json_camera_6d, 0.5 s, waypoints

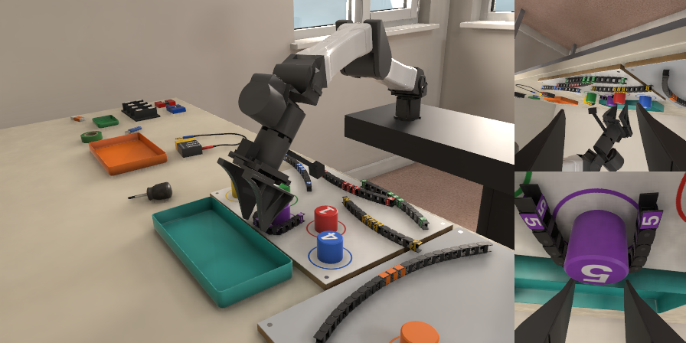R -1 81 753, -45 89 0, 56 28 -78, 52. L 458 -15 702, -73 49 47, -10 61 -79, 75. Camera 392, -6 -92 -39
{"right": {"position": [-0.001, 0.081, 0.753], "rotation": [0.699, 0.349, 0.624, 0.555, 0.284, -0.782], "gripper": 0.052}, "left": {"position": [0.458, -0.015, 0.702], "rotation": [0.674, 0.623, 0.398, -0.098, 0.609, -0.787], "gripper": 0.075}}

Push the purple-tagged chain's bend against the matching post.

{"right": {"position": [0.016, 0.080, 0.770], "rotation": [0.728, 0.299, 0.617, 0.548, 0.287, -0.786], "gripper": 0.051}, "left": {"position": [0.458, -0.015, 0.702], "rotation": [0.674, 0.623, 0.398, -0.099, 0.609, -0.787], "gripper": 0.075}}
